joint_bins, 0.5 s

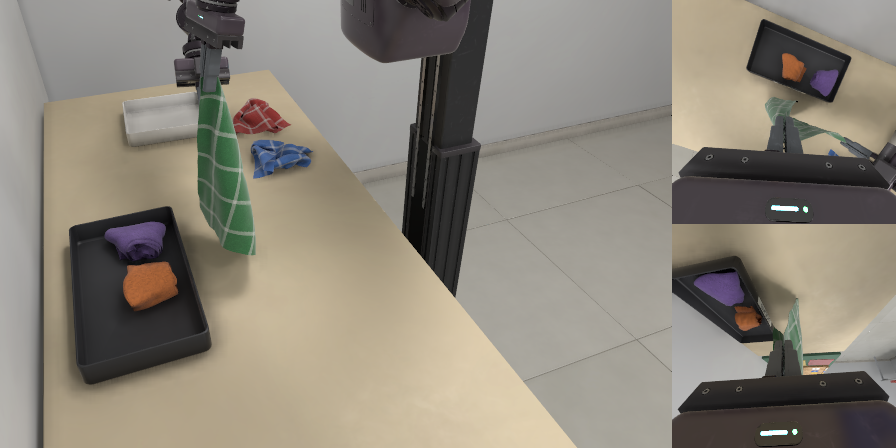R joints 98 49 -116 114 -31 9 70, 461 -34 255, 11 64 -76, -99 10 -5, 2. L joints 139 37 -122 115 -74 19 -2, 482 176 415, 25 6 -97, 28 -96 1, 2. Torso joints 850. Base. Camera 620 1109 803, -30 -75 -60, -93 37 0

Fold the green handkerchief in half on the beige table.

147 118 130 121 97 140 135 7 120 115 114 106 129 149 176 7 127 128 128 128
